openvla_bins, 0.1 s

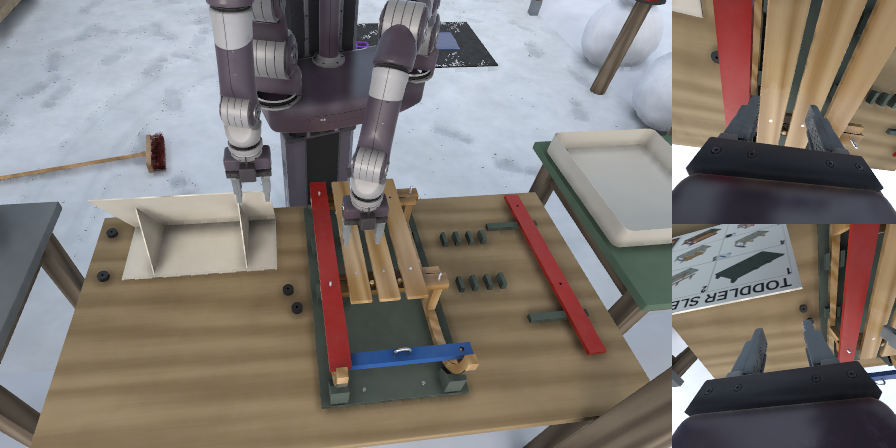R -189 -67 988, -3 68 74, 99 -6 10, 52. L 60 32 1018, -3 67 74, 99 -7 10, 64. Base. Camera 994, 3 -67 -74

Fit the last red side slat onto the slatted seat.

128 128 128 128 128 128 140 146 127 133 128 128 128 175 128 128 128
